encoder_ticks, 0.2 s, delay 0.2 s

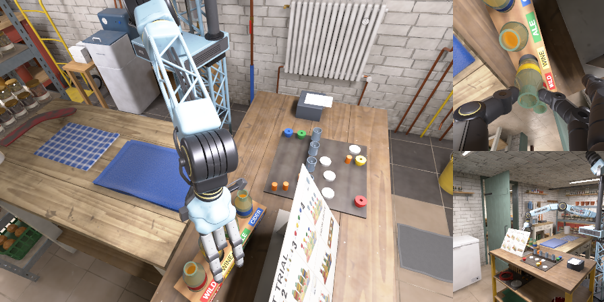R joints -53 68 13 41 -22 71 -8, 604 766 181, 15 -5 -99, 29 96 -1, 27, tips 0 -26 175, 30 95 176, 0 24 177, -30 100 175. Torso joints 648. Base. Camera 742 1009 776, -47 -48 -74, -65 76 -8
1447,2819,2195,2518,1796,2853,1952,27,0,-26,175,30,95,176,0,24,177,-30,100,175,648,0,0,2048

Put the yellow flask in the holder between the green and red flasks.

1448,2825,2193,2538,1796,2823,1959,12,0,-9,169,30,96,176,0,-2,166,-30,99,175,648,0,0,2048
